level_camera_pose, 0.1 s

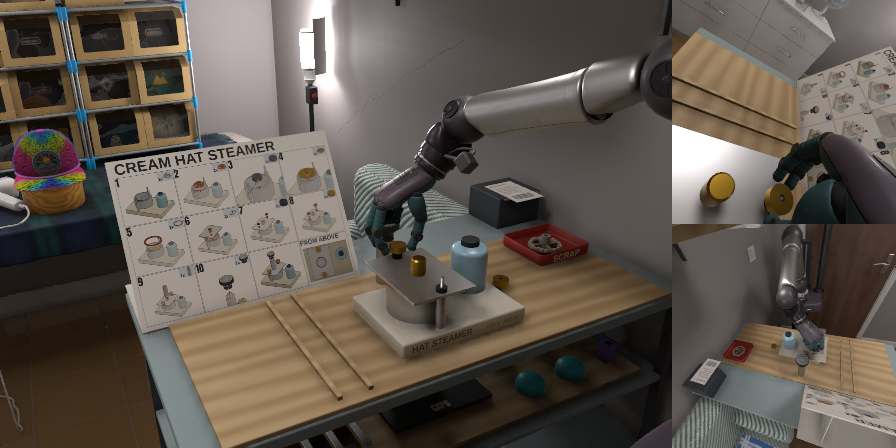R 95 458 955, 1 100 1, -99 1 -11, 32, tips 15 23 124, 24 70 125, 6 70 125, -10 40 66, -22 39 60. Base. Camera 586, -1 40 92, 100 2 0
R524615489501600501401501489032t500500500i500500500m500500500r500500500l500500500 B500500500

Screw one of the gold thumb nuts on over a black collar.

R524615489500600500424500436032t499500500i500499500m500501500l500500499
